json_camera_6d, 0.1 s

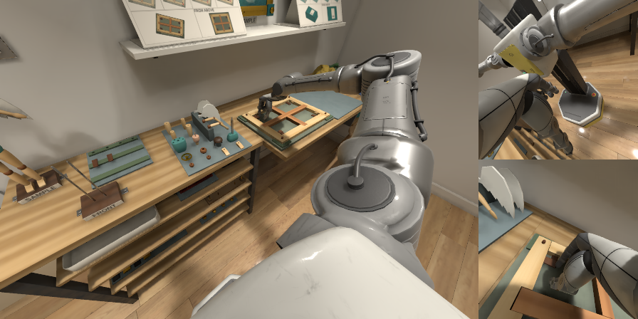R 126 -237 870, -15 74 65, -53 -62 58, 13, tips 15 30 134, 16 71 136, 7 47 80, -11 43 71. L -440 273 129, 0 69 72, -99 -9 8, 104, tips 9 10 133, 25 -112 135, 6 -113 135, -11 -113 131. Base. Head -38 46. Camera 502, 0 -69 -72
{"right": {"position": [0.126, -0.237, 0.870], "rotation": [-0.837, 0.254, -0.484, -0.526, -0.618, 0.584], "gripper": 0.013, "thumb": [0.015, 0.030, 0.134], "index": [0.016, 0.071, 0.136], "middle": [0.007, 0.047, 0.080], "ring": [-0.011, 0.043, 0.071]}, "left": {"position": [-0.440, 0.273, 0.129], "rotation": [-0.119, 0.714, -0.690, -0.993, -0.089, 0.080], "gripper": 0.104, "thumb": [0.009, 0.010, 0.133], "index": [0.025, -0.112, 0.135], "middle": [0.006, -0.113, 0.135], "ring": [-0.011, -0.113, 0.131]}, "base": [0.000, 0.000, 0.000], "head": [-0.669, 0.800]}

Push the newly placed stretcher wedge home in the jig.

{"right": {"position": [0.128, -0.239, 0.871], "rotation": [-0.837, 0.255, -0.485, -0.527, -0.617, 0.585], "gripper": 0.009, "thumb": [0.016, 0.033, 0.134], "index": [0.017, 0.065, 0.135], "middle": [0.007, 0.047, 0.080], "ring": [-0.011, 0.043, 0.071]}, "left": {"position": [-0.440, 0.273, 0.130], "rotation": [-0.119, 0.715, -0.689, -0.993, -0.088, 0.081], "gripper": 0.104, "thumb": [0.009, 0.010, 0.133], "index": [0.025, -0.112, 0.135], "middle": [0.006, -0.113, 0.135], "ring": [-0.011, -0.113, 0.131]}, "base": [0.000, 0.000, 0.000], "head": [-0.668, 0.800]}
